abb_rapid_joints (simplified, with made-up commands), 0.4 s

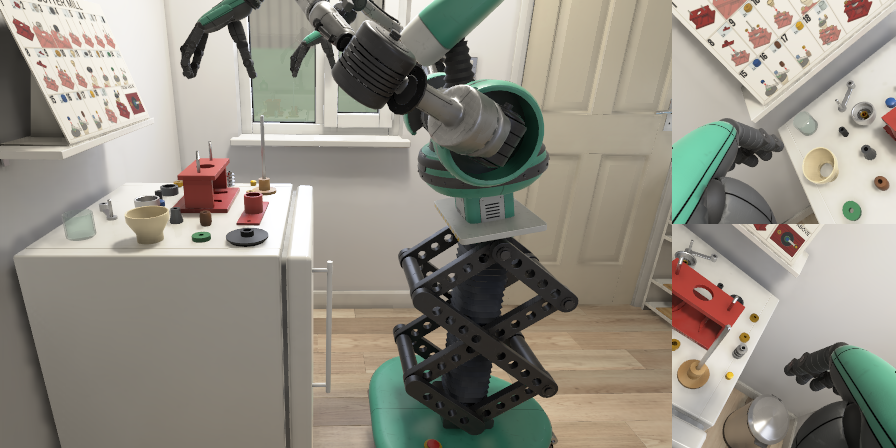R joints 27 114 27 116 112 -83 35, 409 -302 1179, 0 0 -100, 100 0 0, 96, tips 15 -12 123, 21 106 124, 4 106 125, -13 107 122, -28 104 102. L joints 127 33 -74 83 79 -98 48, 575 123 1191, 0 0 -100, -100 0 0, 96, tips 15 12 123, 21 -106 124, 4 -106 125, -13 -107 122, -28 -104 102. Torso joints 181. Base. Camera 359 1044 1219, -1 -94 -35, -100 1 2
T_ROB_R: MoveAbsJ [27.2,114.3,26.6,116.1,111.6,-83.0,34.8], v10, fine, tool0;
T_ROB_R: g_MoveTo 96.0;
T_ROB_R: Set_thumb [15.0,-12.0,123.1];
T_ROB_R: Set_index [21.1,105.6,124.2];
T_ROB_R: Set_middle [4.0,106.3,125.3];
T_ROB_R: Set_ring [-12.5,106.7,121.6];
T_ROB_R: Set_little [-28.1,104.3,102.2];
T_ROB_L: MoveAbsJ [127.0,33.4,-74.3,82.9,79.1,-97.7,47.5], v10, fine, tool0;
T_ROB_L: g_MoveTo 96.0;
T_ROB_L: Set_thumb [15.1,12.0,123.1];
T_ROB_L: Set_index [21.1,-105.7,124.2];
T_ROB_L: Set_middle [4.0,-106.2,125.3];
T_ROB_L: Set_ring [-12.5,-106.9,121.5];
T_ROB_L: Set_little [-28.1,-104.4,102.2];
Set_torso [181.0];
Set_base [0.0,0.0,0.0];

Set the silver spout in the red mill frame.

T_ROB_R: MoveAbsJ [27.3,114.6,26.9,116.4,111.9,-83.0,35.2], v400, fine, tool0;
T_ROB_L: MoveAbsJ [127.1,33.9,-74.2,83.4,79.2,-97.8,47.5], v500, fine, tool0;
Set_base [45.8,-83.1,-7.7];
